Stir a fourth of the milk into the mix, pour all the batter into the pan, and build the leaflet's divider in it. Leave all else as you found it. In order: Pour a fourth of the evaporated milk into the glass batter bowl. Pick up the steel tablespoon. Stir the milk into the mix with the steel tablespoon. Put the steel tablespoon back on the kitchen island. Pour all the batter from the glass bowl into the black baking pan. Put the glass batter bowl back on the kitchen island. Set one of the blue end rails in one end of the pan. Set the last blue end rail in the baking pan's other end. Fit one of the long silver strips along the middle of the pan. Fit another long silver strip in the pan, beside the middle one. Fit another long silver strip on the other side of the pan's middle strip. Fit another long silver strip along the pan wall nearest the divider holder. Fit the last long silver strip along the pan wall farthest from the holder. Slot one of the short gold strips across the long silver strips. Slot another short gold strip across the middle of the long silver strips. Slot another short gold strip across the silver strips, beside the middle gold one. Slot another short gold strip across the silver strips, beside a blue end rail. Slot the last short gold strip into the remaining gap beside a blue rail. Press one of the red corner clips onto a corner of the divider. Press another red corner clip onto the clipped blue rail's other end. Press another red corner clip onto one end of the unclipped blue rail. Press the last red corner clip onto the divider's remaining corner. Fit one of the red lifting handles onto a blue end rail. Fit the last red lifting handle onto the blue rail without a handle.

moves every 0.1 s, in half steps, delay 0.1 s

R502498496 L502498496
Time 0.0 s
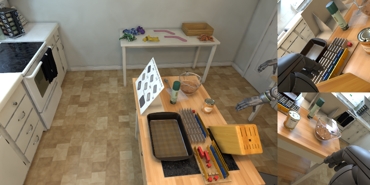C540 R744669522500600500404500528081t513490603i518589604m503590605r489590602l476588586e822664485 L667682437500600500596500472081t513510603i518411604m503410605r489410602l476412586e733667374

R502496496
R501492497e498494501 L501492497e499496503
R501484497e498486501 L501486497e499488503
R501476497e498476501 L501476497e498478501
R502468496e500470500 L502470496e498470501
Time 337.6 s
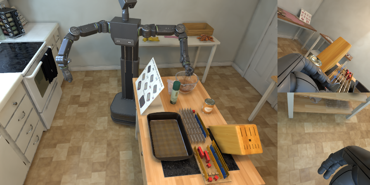C540 R350725568463585536563552442030t513518605i520560605m505561605r492534555l482533550e363647631 L606695548446520419416496555000t513467604i520459605m505459604r491464547l482464543e602643656

L506484528
L496472518m498512493
L492474509
L494484506
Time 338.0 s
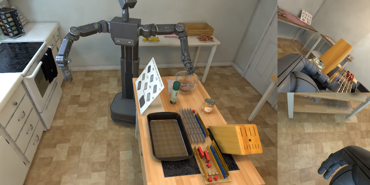C540 R350725568463585536563552442030t513518605i520560605m505561605r492534555l482533550e363647631 L609693552446520418416496554000t513467604i520459605m506459604r491464547l482464543e602641660

L496492502
hold
hold
hold
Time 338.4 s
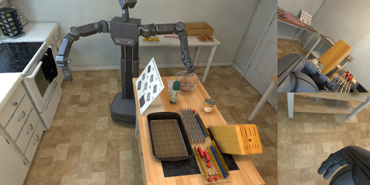C540 R350725568463585536563552442030t513518605i520560605m505561605r492534555l482533550e363647631 L608691552446520418416496554000t513467604i520459605m505459605r491464547l482464543e601641661

hold
L495484504e500502512
L490468505
L487448506
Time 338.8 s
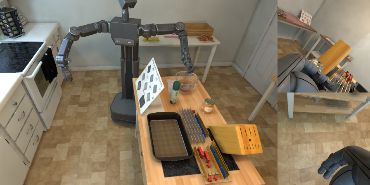C540 R350725568463585536563552442030t513518605i520560605m505561605r492534555l482533550e363647631 L608691553446520418416496554000t513467604i520459605m505459605r491464547l482464543e601641661

L487438506
L489432507
L490430505
L490428505
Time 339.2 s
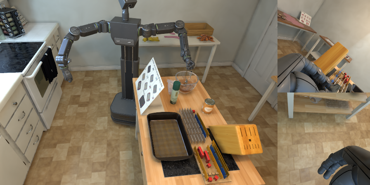C540 R350725568463585536563552442030t513518605i520560605m505561605r492534555l482533550e363647631 L606681553446521418416496554000t512467604i519459605m505458605r491464547l482464543e601638667

L491430504
L491450504m499514490
hold
hold
